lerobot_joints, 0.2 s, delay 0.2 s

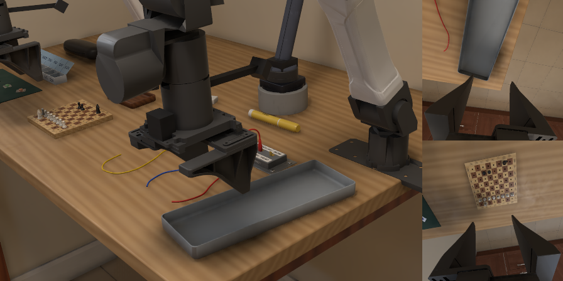R joints 0 25 74 81 88 -2, 398 -296 117, -1 4 -100, -3 100 4, 75. L joints 1 25 76 80 90 0, 397 297 110, -2 0 -100, 1 100 0, 75. Camera 820 838 481, -54 -72 -42, -78 63 -7
{"right_j1.pos": -0.3, "right_j2.pos": 25.4, "right_j3.pos": 74.4, "right_j4.pos": 80.9, "right_j5.pos": 87.7, "right_j6.pos": -2.0, "right_grip.pos": 100, "left_j1.pos": 0.7, "left_j2.pos": 25.4, "left_j3.pos": 76.1, "left_j4.pos": 79.6, "left_j5.pos": 90.2, "left_j6.pos": 0.1, "left_grip.pos": 100}

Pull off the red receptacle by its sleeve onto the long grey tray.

{"right_j1.pos": -0.3, "right_j2.pos": 25.4, "right_j3.pos": 74.4, "right_j4.pos": 80.9, "right_j5.pos": 87.7, "right_j6.pos": -2.0, "right_grip.pos": 100, "left_j1.pos": 1.3, "left_j2.pos": 24.0, "left_j3.pos": 78.7, "left_j4.pos": 78.6, "left_j5.pos": 90.2, "left_j6.pos": 1.0, "left_grip.pos": 89}
